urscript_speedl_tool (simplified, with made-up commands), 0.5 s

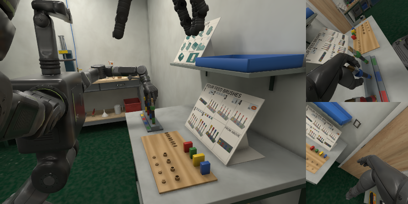R 7 -35 287, 0 100 0, 98 0 21, 96, tips 15 -12 123, 21 106 124, 4 106 125, -13 107 122, -28 104 102. L -42 314 1059, 0 100 1, -50 -1 87, 33, tips 15 -22 125, 24 -71 125, 6 -71 126, -10 -40 66, -21 -39 60. Base. Camera 462, -2 28 96, 100 7 0

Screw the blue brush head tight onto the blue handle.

right: speedl(in_tool([0.000, -0.002, 0.000, 0.00, 0.00, 0.00]), a=5)
right: rq_move(0)
right: set_thumb([0.000, 0.000, 0.000])
right: set_index([0.000, 0.000, 0.000])
right: set_middle([0.000, 0.000, 0.000])
right: set_ring([0.000, 0.000, 0.000])
right: set_little([0.000, 0.000, 0.000])
left: speedl(in_tool([0.000, 0.000, 0.000, 0.00, 0.02, -1.59]), a=5)
left: rq_move(167)
left: set_thumb([0.000, 0.000, 0.000])
left: set_index([0.000, 0.000, 0.000])
left: set_middle([0.000, 0.000, 0.000])
left: set_ring([0.000, 0.000, 0.000])
left: set_little([0.000, 0.000, 0.000])
set_base([0.000, 0.000, 0.000])
